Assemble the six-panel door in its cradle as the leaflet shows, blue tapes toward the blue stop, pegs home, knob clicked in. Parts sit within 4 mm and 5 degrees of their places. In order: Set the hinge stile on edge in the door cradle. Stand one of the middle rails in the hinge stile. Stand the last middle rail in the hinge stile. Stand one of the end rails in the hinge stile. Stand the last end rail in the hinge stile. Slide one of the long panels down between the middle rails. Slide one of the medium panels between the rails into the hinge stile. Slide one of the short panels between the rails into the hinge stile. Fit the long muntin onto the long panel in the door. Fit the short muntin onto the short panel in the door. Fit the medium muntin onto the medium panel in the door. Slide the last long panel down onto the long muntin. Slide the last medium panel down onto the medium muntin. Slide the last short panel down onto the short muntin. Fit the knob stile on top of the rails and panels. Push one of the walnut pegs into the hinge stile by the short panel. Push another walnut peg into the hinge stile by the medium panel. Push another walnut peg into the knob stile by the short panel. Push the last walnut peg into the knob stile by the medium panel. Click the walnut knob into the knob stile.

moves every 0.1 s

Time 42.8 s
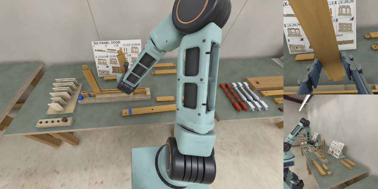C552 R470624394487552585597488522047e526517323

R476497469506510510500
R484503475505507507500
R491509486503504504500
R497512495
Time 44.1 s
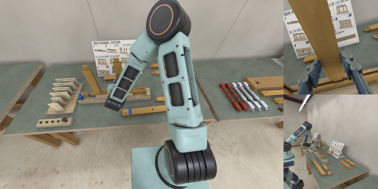C552 R461628382493543590600500508047e514526330

R500505500
R500506500
R500506500
R500506500
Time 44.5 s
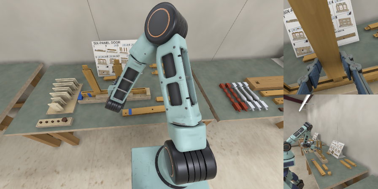C552 R461631382493543590600500508047e513528332

R500505500
R500505500
R500505500
R500506500
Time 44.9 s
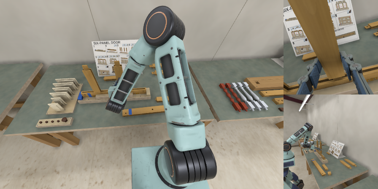C552 R461633382493543590600500508047e512530334

R500506500
R500505500
R500505500
R500506500
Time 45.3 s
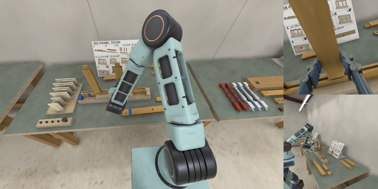C552 R460636382493543590600500508047e511533335

R500506500
R500505500
R500503500
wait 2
R500500500500500500500
hold
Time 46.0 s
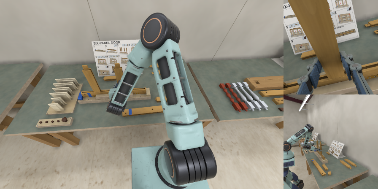C552 R460637382493542590600500508047e510535336

hold
hold
R500500500500500500516
hold
hold
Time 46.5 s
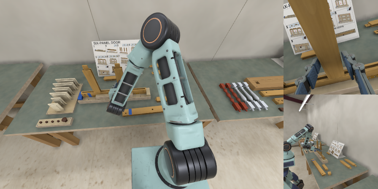C552 R460637382493542590600500508061e510534336

hold
hold
hold
R500499497
R501496490
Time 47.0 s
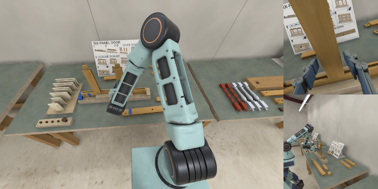C552 R460637381493542590600500508063e510534336

R502493483
R503490477499501501500
R507490476498503501503
R516493482495506501500
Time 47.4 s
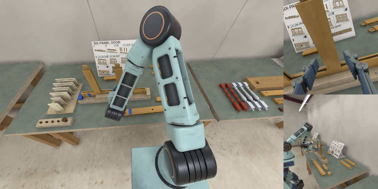C552 R463633371495544590600501506066e510530333

R522497490492509501500
R526497496490512502500
R525497499489514502500
R524497502488514503500
